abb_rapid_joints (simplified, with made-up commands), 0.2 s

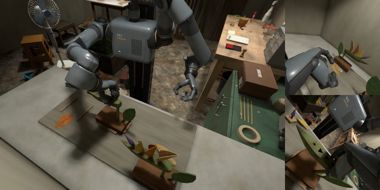R joints 86 17 -49 59 116 -111 -113, 536 80 194, 3 28 -96, -100 7 -1, 29, tips 18 21 124, 25 67 124, 6 66 124, -14 43 56. L joints 144 28 129 138 -59 -77 -69, 413 375 204, 67 -54 -52, -62 -79 2, 14, tips 17 -25 108, 26 -67 109, 6 -44 75, -13 -40 66. Torso joints 613. Base. Camera 924 350 691, -67 -21 -71, -34 94 4
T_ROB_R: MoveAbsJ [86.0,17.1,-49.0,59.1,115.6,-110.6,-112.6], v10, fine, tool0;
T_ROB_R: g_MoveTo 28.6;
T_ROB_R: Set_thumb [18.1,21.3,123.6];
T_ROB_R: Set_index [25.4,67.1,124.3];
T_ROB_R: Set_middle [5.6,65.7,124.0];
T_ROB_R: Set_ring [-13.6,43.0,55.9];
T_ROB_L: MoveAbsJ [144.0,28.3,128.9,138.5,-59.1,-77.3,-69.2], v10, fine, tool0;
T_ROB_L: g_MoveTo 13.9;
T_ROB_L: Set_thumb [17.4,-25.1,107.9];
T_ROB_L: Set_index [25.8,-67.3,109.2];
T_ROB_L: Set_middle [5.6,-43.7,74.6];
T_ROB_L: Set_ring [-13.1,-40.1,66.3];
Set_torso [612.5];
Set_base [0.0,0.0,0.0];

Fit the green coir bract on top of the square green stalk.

T_ROB_R: MoveAbsJ [83.6,19.3,-48.9,62.2,116.0,-109.8,-111.1], v80, fine, tool0;
T_ROB_R: g_MoveTo 13.1;
T_ROB_R: Set_thumb [18.9,38.3,120.4];
T_ROB_R: Set_index [24.4,60.1,122.7];
T_ROB_R: Set_middle [5.6,59.9,122.3];
T_ROB_R: Set_ring [-13.4,42.6,56.3];
T_ROB_L: MoveAbsJ [143.9,28.2,129.4,138.1,-58.7,-76.8,-68.9], v60, fine, tool0;
T_ROB_L: g_MoveTo 14.1;
T_ROB_L: Set_thumb [17.3,-25.2,107.9];
T_ROB_L: Set_index [25.9,-67.8,109.1];
T_ROB_L: Set_middle [5.6,-43.7,74.8];
T_ROB_L: Set_ring [-13.2,-40.1,66.4];
Set_base [2.7,0.0,1.4];
